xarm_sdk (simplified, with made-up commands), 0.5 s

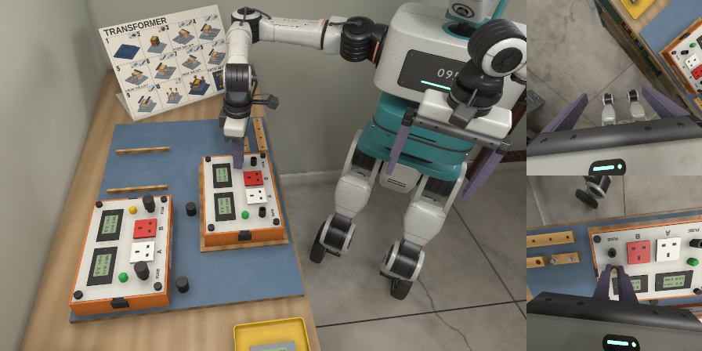R 377 -422 84, 0 0 -100, 94 34 0, 16. L 440 22 293, 0 0 -100, 0 -100 0, 128. Base. Camera 1001 -63 771, -63 -29 -72, -45 89 4
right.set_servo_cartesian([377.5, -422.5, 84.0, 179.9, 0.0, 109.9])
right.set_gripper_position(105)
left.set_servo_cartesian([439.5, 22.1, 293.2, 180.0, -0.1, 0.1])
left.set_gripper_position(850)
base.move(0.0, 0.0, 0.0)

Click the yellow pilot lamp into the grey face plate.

right.set_servo_cartesian([377.4, -422.6, 84.0, 179.9, 0.0, 110.0])
right.set_gripper_position(188)
left.set_servo_cartesian([439.6, 21.7, 293.3, 180.0, -0.1, 0.1])
base.move(0.1, 0.0, 0.0)
